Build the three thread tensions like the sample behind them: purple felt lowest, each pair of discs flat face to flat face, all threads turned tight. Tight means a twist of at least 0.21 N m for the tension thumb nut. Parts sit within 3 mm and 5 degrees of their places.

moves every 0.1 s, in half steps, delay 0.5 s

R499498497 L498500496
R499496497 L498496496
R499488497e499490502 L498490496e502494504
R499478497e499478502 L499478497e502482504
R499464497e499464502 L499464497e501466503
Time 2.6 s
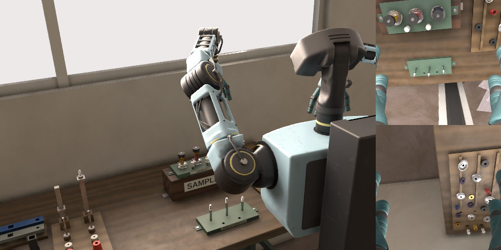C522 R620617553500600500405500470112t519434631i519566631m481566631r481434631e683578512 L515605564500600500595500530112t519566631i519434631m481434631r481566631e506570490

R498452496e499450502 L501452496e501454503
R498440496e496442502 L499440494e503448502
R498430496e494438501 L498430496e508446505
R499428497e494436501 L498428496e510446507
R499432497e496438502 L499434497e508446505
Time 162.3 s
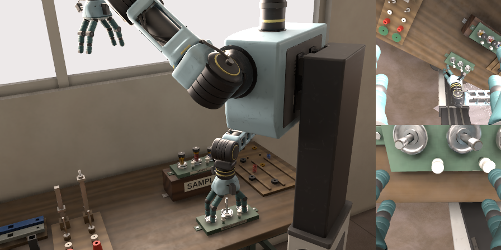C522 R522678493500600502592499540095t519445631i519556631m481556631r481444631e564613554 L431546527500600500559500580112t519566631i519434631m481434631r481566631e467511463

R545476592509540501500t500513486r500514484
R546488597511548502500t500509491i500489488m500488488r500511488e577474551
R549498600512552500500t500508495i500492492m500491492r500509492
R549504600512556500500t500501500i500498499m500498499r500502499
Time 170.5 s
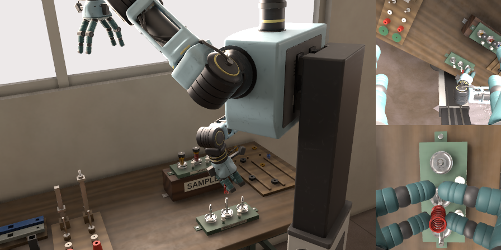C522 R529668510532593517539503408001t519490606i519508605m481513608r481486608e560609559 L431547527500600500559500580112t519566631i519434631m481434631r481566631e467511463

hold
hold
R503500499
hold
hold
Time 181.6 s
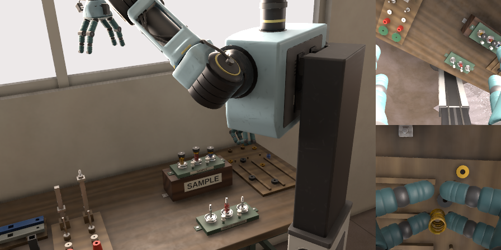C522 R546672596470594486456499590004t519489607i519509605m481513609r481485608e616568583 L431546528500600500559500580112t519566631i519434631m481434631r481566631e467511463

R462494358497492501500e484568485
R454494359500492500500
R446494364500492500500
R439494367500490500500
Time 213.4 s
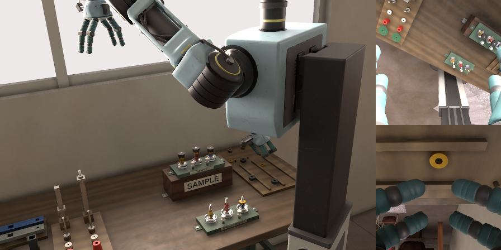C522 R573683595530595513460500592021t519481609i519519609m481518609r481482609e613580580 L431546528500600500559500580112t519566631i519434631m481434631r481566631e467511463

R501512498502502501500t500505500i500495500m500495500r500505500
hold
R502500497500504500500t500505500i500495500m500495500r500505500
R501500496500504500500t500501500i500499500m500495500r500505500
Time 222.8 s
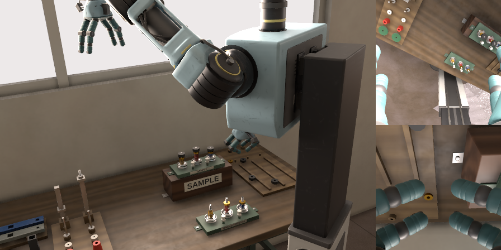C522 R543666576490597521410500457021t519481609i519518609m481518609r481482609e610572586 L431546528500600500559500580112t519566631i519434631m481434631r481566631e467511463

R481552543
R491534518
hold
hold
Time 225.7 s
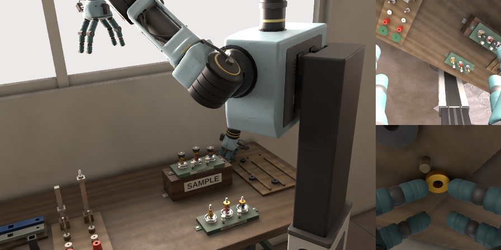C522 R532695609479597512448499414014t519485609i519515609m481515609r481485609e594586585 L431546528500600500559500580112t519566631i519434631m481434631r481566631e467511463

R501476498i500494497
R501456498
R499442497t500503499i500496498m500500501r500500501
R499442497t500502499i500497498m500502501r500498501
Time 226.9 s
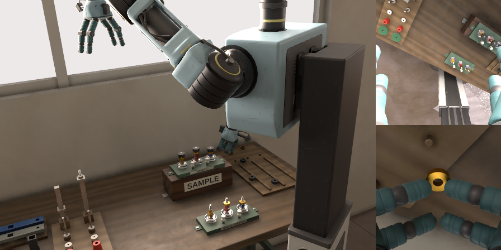C522 R532684608479597512451500413010t519487609i519513609m481509607r481490607e598579587 L431546528500600500559500580112t519566631i519434631m481434631r481566631e467511463

R502484497
R504470491
R507448476m500499499r500501499
R514432454500498500500t500503498i500495496m500501500r500499500
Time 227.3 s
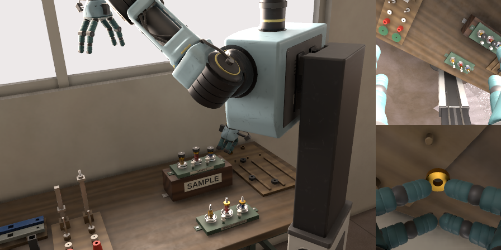C522 R532684609479597512451500413010t519487609i519513609m481508607r481492607e599579587 L431546528500600500559500580112t519566631i519434631m481434631r481566631e467511463

R522426426i500496497m500502501r500498501
R528434399500496500500i500495496m500501500r500499500
R529448376i500494496
R528464363499496497500m500499499r500501499
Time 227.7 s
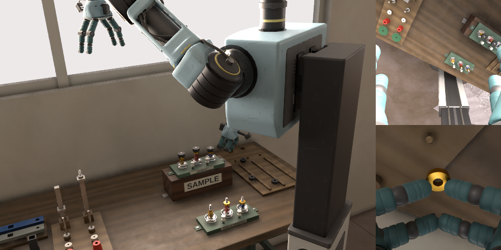C522 R533681608479597512451500413010t519487609i519513609m481507606r481493606e600578587 L431546528500600500559500580112t519566631i519434631m481434631r481566631e467511463

R524478355499496497500t500504497i500493495m500498499r500502499
R517486353499494497500
R509494352498494499500t500505497i500492495
R501498352497494498500t500504498i500493496r500501500
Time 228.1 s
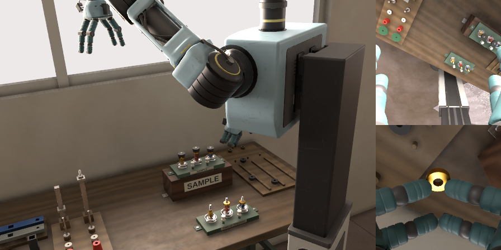C522 R536671597479597512452500412010t519487609i519513609m481508606r481492606e607571587 L431546528500600500559500580112t519566631i519434631m481434631r481566631e467511463

R491502353497494498500t500503499i500495497m500501501r500499501
R481504354t500502499i500496498m500502502r500498502e447578489
R469506355499494497500
R456506359499494497500
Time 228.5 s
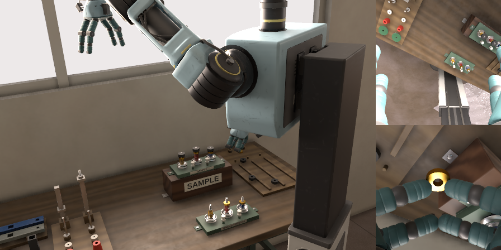C522 R539667575480597512454501411010t519487609i519513609m481507606r481493606e610569586 L431546528500600500559500580112t519566631i519434631m481434631r481566631e467511463

R443504364499494497500
R435506369499494497500
R426506372
R421506376498494499500
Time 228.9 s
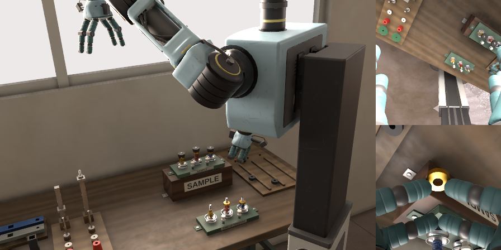C522 R538668553481598510457501410010t519487609i519513609m481508607r481492607e606578585 L431546528500600500559500580112t519566631i519434631m481434631r481566631e467511463

R413508381
R410508386498494499500t500503498i500495496m500500499r500501499
R411510396m500499499
R415512408t500504498i500494496m500498499r500502499e403532422
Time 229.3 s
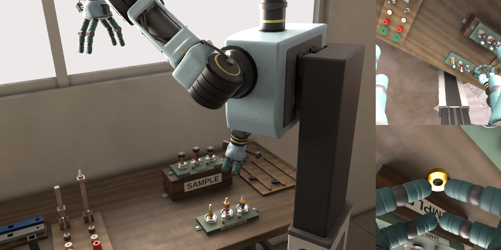C522 R529669532482598509460501409010t519487609i519513609m481509608r481491608e593594580 L431546528500600500559500580112t519566631i519434631m481434631r481566631e467511463

R434514430i500493496m500498499r500502499
R453514452t500505497i500493495m500498498r500502498
R474510474i500492495
Rm500498499
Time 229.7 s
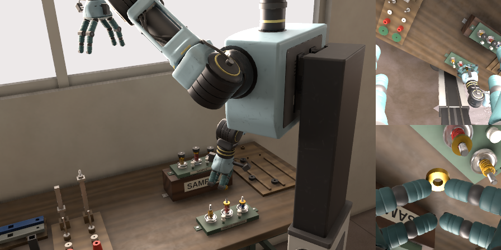C522 R516671514483598508462501407010t519487609i519513609m481509607r481491607e576607568 L431546528500600500559500580112t519566631i519434631m481434631r481566631e467511463

Rt500504498i500494497m500500501r500499501
Rt500502499i500496498m500502502r500498502
R501500498i500496497
hold
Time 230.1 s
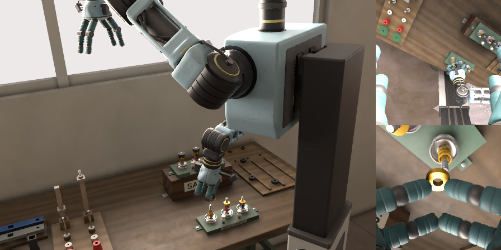C522 R505673504484598508463502407010t519487609i519513609m481507606r481493606e564611558 L431546527500600500559500580112t519566631i519434631m481434631r481566631e467511463

hold
R503510499
R503520499
R503526499
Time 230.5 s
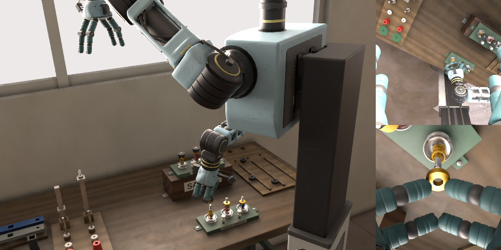C522 R504674503483598508463501407010t519487609i519513610m481508607r481492607e562612556 L431546527500600500559500580112t519566631i519434631m481434631r481566631e467511463

R503524499
R503528499
R503532499
R503532499
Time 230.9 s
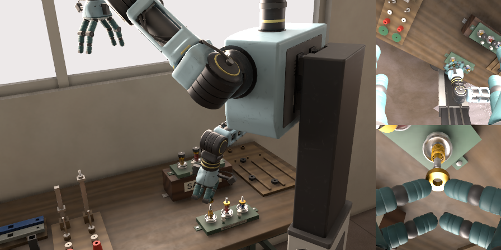C522 R504675503483598508463501407010t519487610i519513609m481509608r481491607e562612556 L431546527500600500559500580112t519566631i519434631m481434631r481566631e467511463

R501530498i500497499
Rt500501500i500499500
Rt500499500i500501500m500501500r500499500
R503504499t500496500i500503500m500504500r500496500
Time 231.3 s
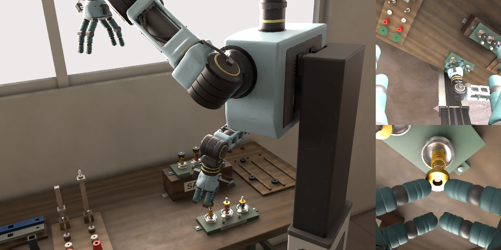C522 R504679503483598508463501407010t519487610i519513609m481509608r481491608e563612555 L431546527500600500559500580112t519566631i519434631m481434631r481566631e467511463

Rt500494500i500506500m500506500r500494500
Rm500508501r500492501
Rt500498499m500507501
Rr500495501
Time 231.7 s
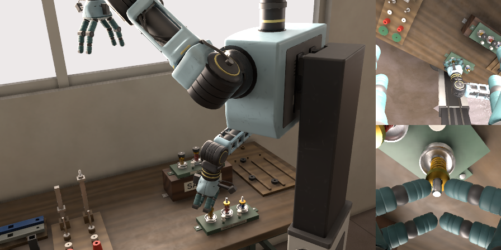C522 R504683503483598508463501407010t519487610i519513609m481509608r481491608e563613554 L431546527500600500559500580112t519566631i519434631m481434631r481566631e467511463

hold
hold
hold
hold
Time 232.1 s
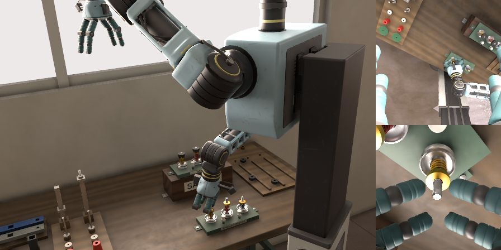C522 R504684503483598508463501407020t519481610i519518610m481515608r481485608e563613554 L431546527500600500559500580112t519566631i519434631m481434631r481566631e467511463

R502500501
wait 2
R502484501
R505468503501498498500
R518444512499496497500
R535428523499492494500
R562428543497484491500
R587440564495474485500t500499500m500501500
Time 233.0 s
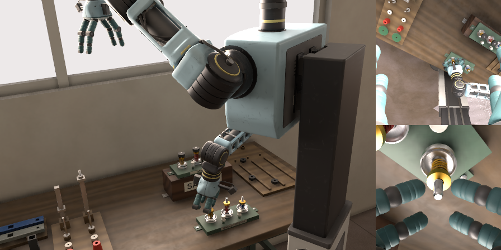C522 R504684503483598508463501407021t519482609i519519610m481518609r481482609e563613554 L431546527500600500559500580112t519566631i519434631m481434631r481566631e467511463

R605462581494464480500
R613482594495456475500i500501499r500499500
R614498599495452471500
R611508604498448467500t500499500m500501500
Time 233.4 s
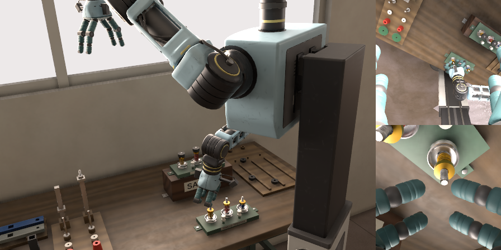C522 R506677504484598507464501407021t519482609i519519610m481518609r481482609e564612557 L431546527500600500559500580112t519566631i519434631m481434631r481566631e467511463

R606514608499446466500i500501500r500499500
R598518613501444465500
R592520618504446464500
R587520622508446467500i500501500m500501500r500499500
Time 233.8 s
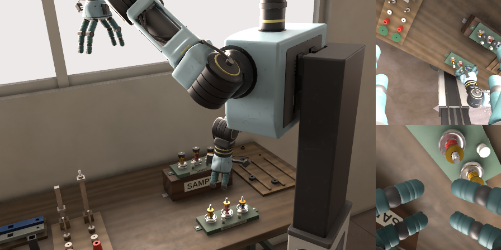C522 R520670515492600502480501402022t519481609i519519609m481519609r481481609e575605571 L431546528500600500559500580112t519566631i519434631m481434631r481566631e467511463

R582522626508448469500
R577524627510452471500
R570524623509458475500
R561526614509464479500e523466513
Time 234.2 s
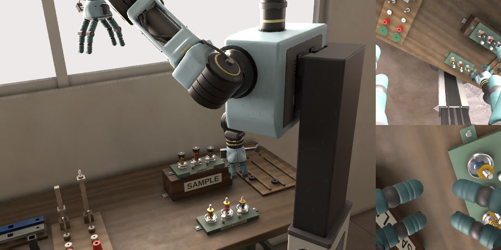C522 R537671532508600501509501400024t519480609i519520609m481520609r481480609e586594581 L431546528500600500559500580112t519566631i519434631m481434631r481566631e467511463

R546526590507476486500
R531524561505486492500
R517516533
R507508514
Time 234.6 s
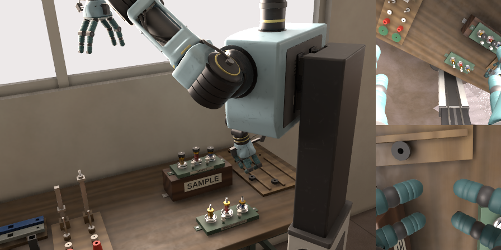C522 R550675551523597509536500407025t519480609i519520609m481521609r481480609e593586585 L431546528500600500559500580112t519566631i519434631m481434631r481566631e467511463

hold
hold
hold
hold
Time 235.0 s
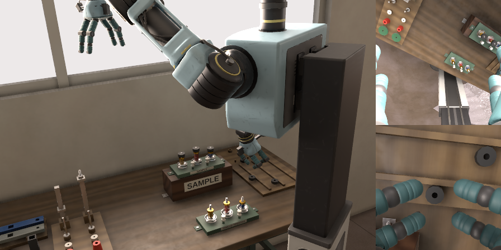C522 R559679567530594517550499414025t519480609i519521609m481521609r481479609e596581587 L431546528500600500559500580112t519566631i519434631m481434631r481566631e467511463

hold
hold
R501498496
hold
hold
R499500497
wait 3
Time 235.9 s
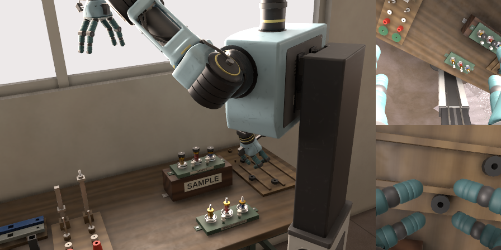C522 R560680569530594518551500414025t519480609i519521609m481521609r481479609e596581587 L431546528500600500559500580112t519566631i519434631m481434631r481566631e467511463

R501512496500496500500
R501528496500494500500
R501546496500492500500
R501554498500492500500
R502552497
R501540498
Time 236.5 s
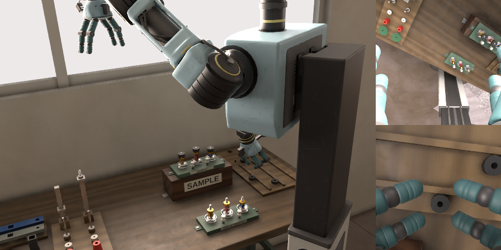C522 R559680569530594518551500414025t519480609i519521609m481521609r481479609e596581587 L431546528500600500559500580112t519566631i519434631m481434631r481566631e467511463

R501524498501500503500
Rt500505500i500494500m500494500r500506500
R502504497502504501500i500490500m500490500r500510500
R501500496500504500500t500505500i500495500m500495500r500505500
